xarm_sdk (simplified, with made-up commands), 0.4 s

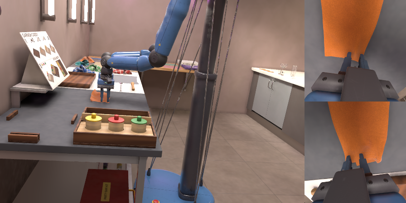R 500 -134 864, 1 0 -100, 97 23 1, 26. L 454 62 864, 1 0 -100, -97 -23 0, 26. Base. Camera 124 1554 1286, 3 -97 -26, -99 -6 10
right.set_servo_cartesian([499.6, -133.6, 863.6, 179.7, 0.2, 103.2])
right.set_gripper_position(235)
left.set_servo_cartesian([453.9, 62.1, 863.8, -179.7, -0.1, -76.8])
left.set_gripper_position(231)
base.move(0.0, 0.0, 0.0)

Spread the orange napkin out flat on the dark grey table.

right.set_servo_cartesian([498.4, -133.7, 859.4, 179.8, 0.4, 103.2])
right.set_gripper_position(157)
left.set_servo_cartesian([454.1, 62.0, 859.5, -180.1, 0.2, -76.8])
left.set_gripper_position(142)
base.move(0.0, -0.1, 0.0)
